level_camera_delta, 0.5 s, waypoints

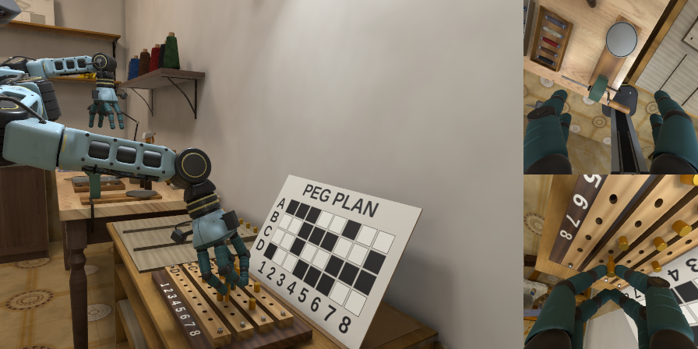R -39 293 611, 41 90 -17, 39 0 92, 7, tips 19 -11 130, 19 12 130, -19 5 128, -19 -6 128. L -572 43 1338, 0 100 0, 84 0 -55, 112, tips 19 66 131, 19 -66 131, -19 -66 131, -19 66 131. Base. Camera 383, 1 15 99, 100 -4 0

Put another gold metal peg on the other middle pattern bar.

R499510501500500500493t500512495i500482491m500488494r500511494 L500500500 B500500500
